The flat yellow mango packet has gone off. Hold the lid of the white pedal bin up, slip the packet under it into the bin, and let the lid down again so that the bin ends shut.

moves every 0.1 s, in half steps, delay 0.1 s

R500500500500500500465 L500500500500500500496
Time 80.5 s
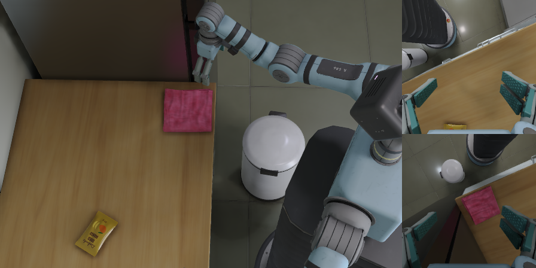C562 R497855494500600500456500410120e549816469 L483872322500600500456500410120e528821283

R491496494499500506500 L490498507501508504500
R478488486498498514500 L477496519504518512500
R461480476496494525500 L457496536507532520500
R446470469494492533500 L439492548505544528500
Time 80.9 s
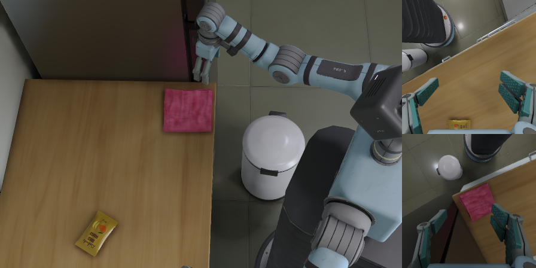C562 R494853492493600499457496410085e549817468 L480872325495600502448499415116e528823284

R444464469493490539500 L429488555503548532500
R449460472493486542500 L425486560500548534500
R456458479496482542500 L425484560495546535500
R465458485496478540500 L429482560493542535500
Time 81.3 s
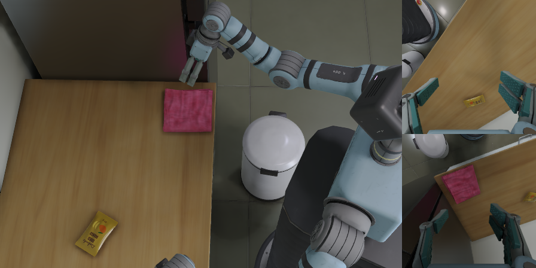C562 R483845485466594493468482407085e549821467 L465869336475596509423486438116e523836296

R470458489500478539500 L431480558490538531500
R473458490503478539500 L432478560486536529500
R477456492503478539500 L434478559484534529500
R479458495505478538500 L435476558480532527500
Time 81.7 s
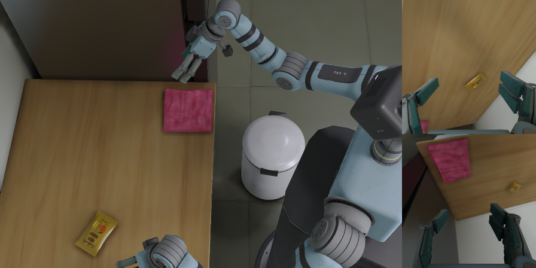C562 R476836482443581487490477403085e552825468 L450865349459590511413465464116e517845314

R482458495508480539500 L437474557476530524500
R484456494510480539500 L442472556472528522500
R487456495513482540500 L445470558467530519500
R489456495513484540500 L448466559463530517500
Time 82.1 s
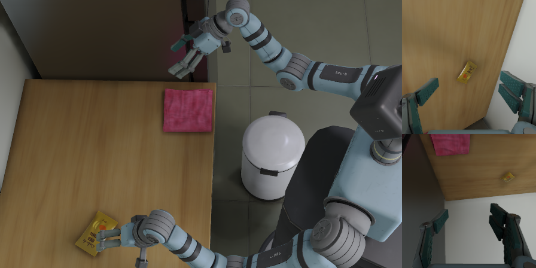C562 R473827481425563482510484402085e555830471 L436860361448585506415448492116e511847334

R492456496513484540500 L452464556458532513500
R493454497514486541500 L454460557451534510500
R493454497514488541500 L462458556449534507500
R496454498514490541500 L468454555446536506500
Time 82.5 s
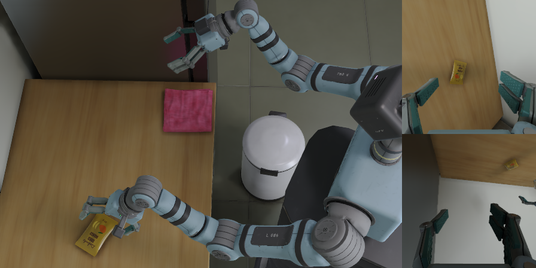C562 R471817480412541479523499403085e559834472 L426852373442581493421447531116e507839355

R499452496514492541500 L472452551445538502500
R502452496514494541500 L479450549446538499500
R502450496513498542500 L483446546444538498500
R505448497511500544500 L488444545445538495500
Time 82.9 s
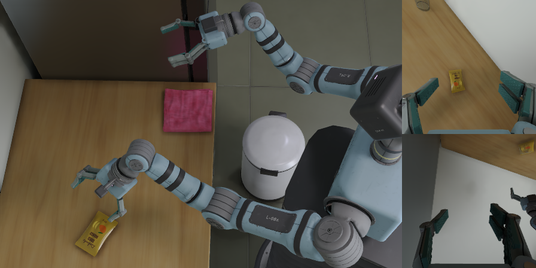C562 R470807479404516477526517405085e563839473 L420842384439576477435468569116e504826371

R506456498509502537500 L493450539452532495500
R507466500507502531500 L496458530463524497500
R504480499504502519500 L497474517478516501500
hold
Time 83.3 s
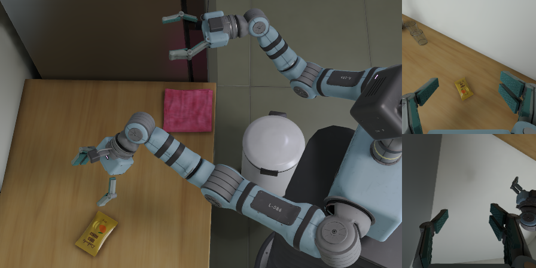C562 R472798479403494478519529406085e566843472 L419832391436569467451496587116e505813380

R499498498
L499500498500500500500
hold
hold
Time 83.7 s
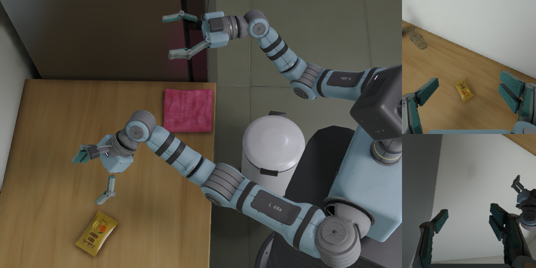C562 R471797479403492479518529406085e567843472 L419832392435568467453497588116e505812381

hold
R503502500 L502502499
R502508499e501508502 L502510499e500508500
R500516500e498518501 L500518500e500514500
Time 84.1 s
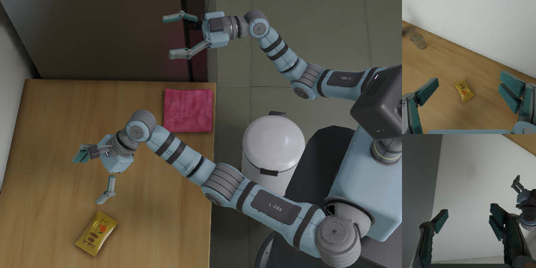C562 R472798479403492479518529406085e567844472 L419832392435568467453497588116e505812381

R500526500e498528501 L500526500e498524501
R500534500e498536501 L500534500e500534500
R500542500e500542500 L500542500e500540500
R500548500e502546499 L500548500e500546500
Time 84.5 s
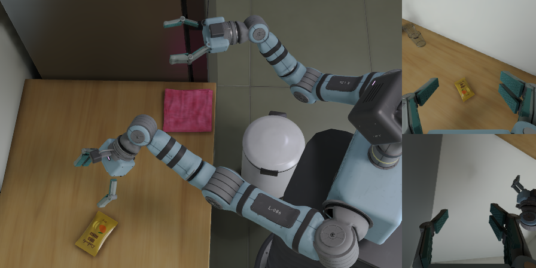C562 R472805479403492479518529406085e567849472 L419839392435568467453497588116e505818381

R500548500e502546499 L500548500e500546500
R500544500e500544500 L500544500e500544500
R500542500e500544500 L502542499e500542500
R500540500e500542500 L502540499e500542500
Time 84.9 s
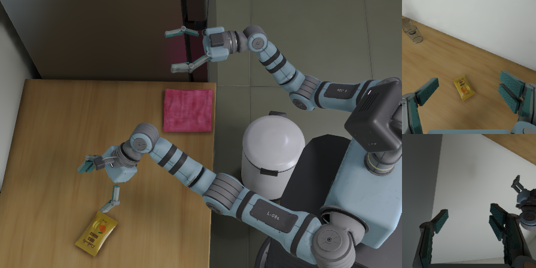C562 R472815479403492479518529406085e567859471 L419849392435568467453497588116e505828381

R502538499e498540501 L500540500e500540500
R502540499e500542500 L500540500e500538500
R500540500e500540500 L500538500e500538500
R500538500e498538501 L502538499e500538500
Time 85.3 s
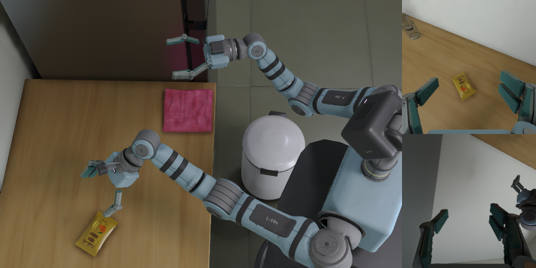C562 R472824479403492479518529406085e567868471 L419858392435568467453497588116e505837381

R500536500e498538501 L502536499e500536500
R500536500e498538501 L500538500e500538500
R500542500e500542500 L500542500e500540500
R502540499e500542500 L500540500e500540500
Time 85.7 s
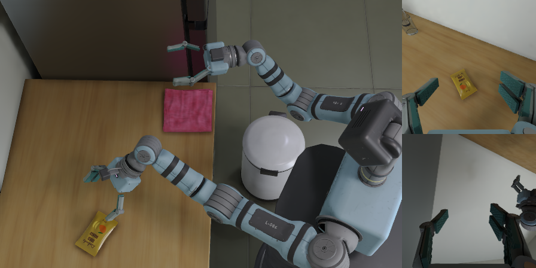C562 R471831479403492479518529406085e567876471 L419865392435568467453497588116e505845381

R502538499e500540500 L500538500e500538500
R500536500e498538501 L502536499e500538500
R500538500e500538500 L502538499e500538500
R500540500e500540500 L500540500e500538500
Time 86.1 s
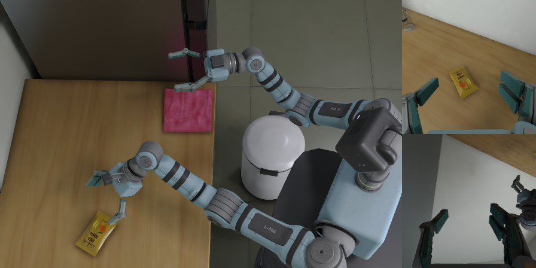C562 R471841479403492479518529406085e567885471 L419875392435568467453497588116e505854381

R500540500e500542500 L500540500e500538500
R500540500e500542500 L500540500e500540500
R502540499e500540500 L500540500e500540500
R502538499e500538500 L502538499e500538500
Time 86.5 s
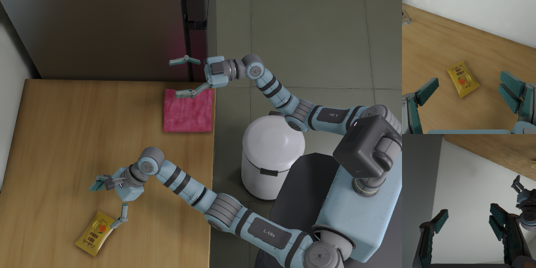C562 R471850479403492479518529406085e567894471 L419884392435568467453497588116e505862381

R500536500e500538500 L502536499e500538500
R500536500e498538501 L500536500e500536500
R500536500e498538501 L500536500e500536500
R500542500e501542502 L502542499e500540500
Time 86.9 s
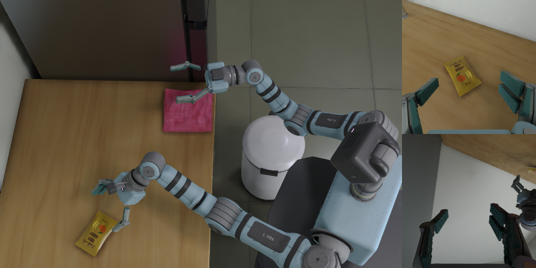C562 R472857479403492479518529406085e567902471 L419892392435568467453497588116e505870381

R500540500e500540500 L500540500e500540500
R502532499e497536502 L500532500e498534501
R502522499e495530503 L500524500e498528501
R500514500e497518502 L502514499e498516501
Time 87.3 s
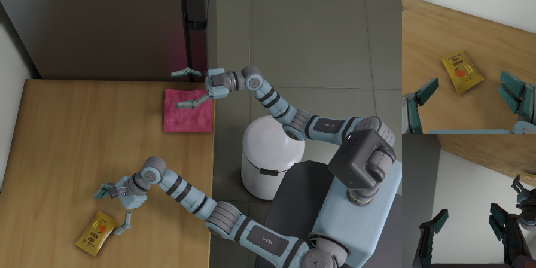C562 R472865479403492479518529406085e567910471 L419899392435568467453497588116e505879381

hold
hold
hold
hold
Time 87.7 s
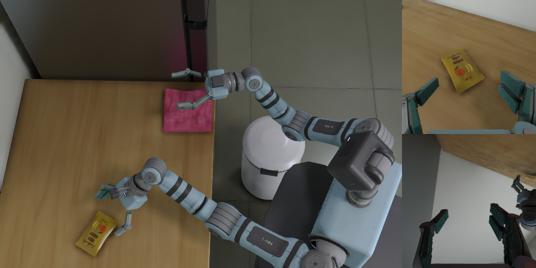C562 R471866479403492479518529406085e567912472 L419900392435568467453497588116e505881381

L496504498502500499500
L482512488506496498500
L468520479509494496500
L464524474509496496500
